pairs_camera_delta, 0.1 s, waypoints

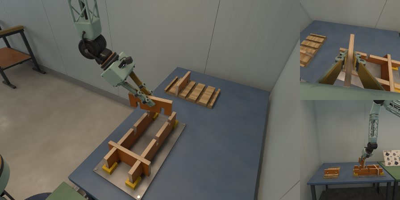R 4 1 829, 68 65 34, -34 70 -63, 17. Base. Camera 743, -1 -78 -63

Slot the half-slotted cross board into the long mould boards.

position x=-30 y=+57 z=-70 rotation rx=-0.4 ry=+7.0 rz=+5.4 grip=-9 | base forward=+0 left=+0 turn_left=+0.0
